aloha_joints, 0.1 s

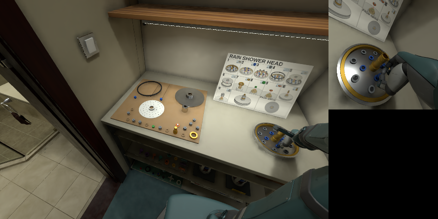R joints 37 6 126 9 6, 453 -277 29, 6 3 -100, 74 -67 2, 0, tips 17 37 106, 19 52 107, 6 44 74. Torso joints 478. Base. Camera 18 192 581, 68 17 -71, 24 -97 0
[0.652, 0.106, 2.204, 0.160, 0.107, 0.00, 0.017, 0.037, 0.106, 0.019, 0.052, 0.107, 0.006, 0.044, 0.074, 0.478, 0.000, 0.000, 0.000]

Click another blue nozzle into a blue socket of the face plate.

[0.652, 0.106, 2.204, 0.160, 0.107, 0.00, 0.018, 0.040, 0.106, 0.019, 0.052, 0.107, 0.006, 0.044, 0.074, 0.478, 0.000, 0.000, 0.000]
